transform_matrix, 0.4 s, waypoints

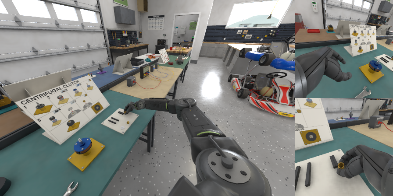R 681 -324 23, 26 62 -74, 92 -39 0, 17, tips 13 23 105, 20 52 106, 5 53 105, -8 34 56, -18 33 51. L 431 232 203, 20 -72 -67, -97 -26 -1, 18, tips 13 -18 105, 12 -61 106, 5 -37 62, -8 -33 55, -18 -33 50. Base. Camera 120 -59 544, 63 -55 -55, -66 -75 0
right matrix: 0.285 0.922 0.262 0.681 0.685 -0.387 0.618 -0.324 0.671 0.003 -0.742 0.023; gripper: 0.017; thumb: 0.013 0.023 0.105; index: 0.020 0.052 0.106; middle: 0.005 0.053 0.105; ring: -0.008 0.034 0.056; little: -0.018 0.033 0.051
left matrix: 0.169 -0.966 0.197 0.431 -0.646 -0.259 -0.718 0.232 0.745 -0.006 -0.667 0.203; gripper: 0.018; thumb: 0.013 -0.018 0.105; index: 0.012 -0.061 0.106; middle: 0.005 -0.037 0.062; ring: -0.008 -0.033 0.055; little: -0.018 -0.033 0.050
base: 0.000 0.000 0.000

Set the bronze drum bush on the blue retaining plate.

right matrix: 0.290 0.922 0.257 0.681 0.689 -0.387 0.613 -0.324 0.664 -0.001 -0.747 0.022; gripper: 0.000; thumb: 0.013 0.031 0.103; index: 0.020 0.046 0.105; middle: 0.005 0.049 0.104; ring: -0.008 0.034 0.055; little: -0.018 0.033 0.049
left matrix: 0.168 -0.966 0.197 0.431 -0.645 -0.259 -0.719 0.232 0.745 -0.006 -0.667 0.203; index: 0.013 -0.061 0.106; little: -0.018 -0.033 0.049
